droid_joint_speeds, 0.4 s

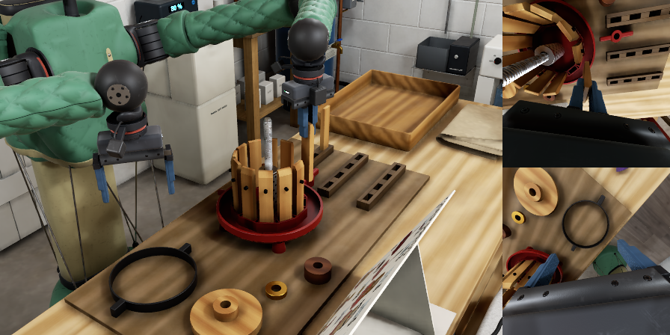R joints 107 55 -92 102 -78 99 -96, 767 -326 1095, 0 0 -100, -59 -81 0, 110. L joints 108 30 -96 87 105 -94 -137, 849 85 1092, 0 1 -100, 24 97 1, 11. Torso joints 573. Camera 1528 -812 1629, -60 63 -49, 73 68 -3

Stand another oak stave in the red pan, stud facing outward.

[0.00, 0.00, 0.00, 0.00, 0.00, 0.00, 0.00, 0.00, -0.07, -0.04, -0.01, 0.04, -0.04, 0.06, -0.23, 1.00, 0.000]
